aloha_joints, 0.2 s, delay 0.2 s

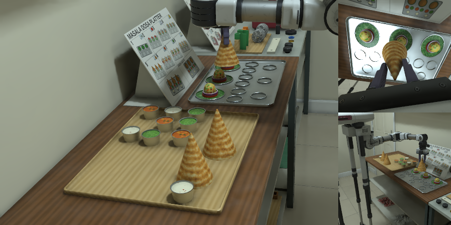R joints -8 93 85 98 87 95 -113, 636 -343 175, 0 0 -100, 38 -92 0, 38. Torso joints 645. Base. Camera 267 1252 631, 33 -85 -41, -94 -32 -10
[-0.140, 1.617, 1.478, 1.710, 1.516, 1.657, -1.965, 0.34, 0.645, 0.000, 0.000, 0.000]

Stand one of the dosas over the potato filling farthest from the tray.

[0.161, 1.643, 1.503, 1.309, 1.522, 1.655, -1.866, 0.32, 0.645, 0.000, 0.000, 0.000]
